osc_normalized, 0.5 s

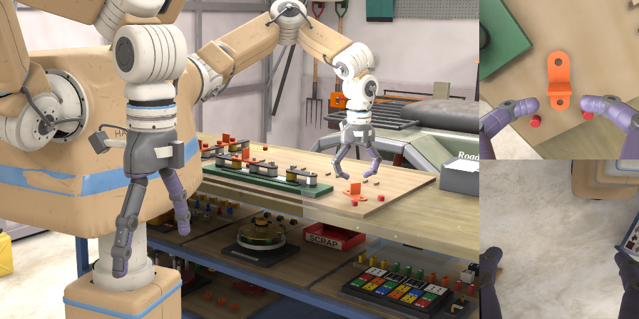R 309 -355 188, 0 0 -100, 0 100 0, 126, tips 0 -74 146, 0 74 147. L 359 516 59, 1 0 -100, 70 71 0, 41, tips 0 29 130, 0 -28 130. Base. Camera 693 -953 469, -40 89 -24, 91 41 1

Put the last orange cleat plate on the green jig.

[0.000, 0.000, 0.000, 0.000, 0.000, 0.000, -1.00, 0.000, 0.000, 0.000, 0.000, 0.000, 0.000, 0.000, 0.000, -0.066, -0.003, 0.007, 0.000, 0.35, 0.000, 0.000, 0.000, 0.000, 0.000, 0.000, 0.000, 0.000, 0.000]
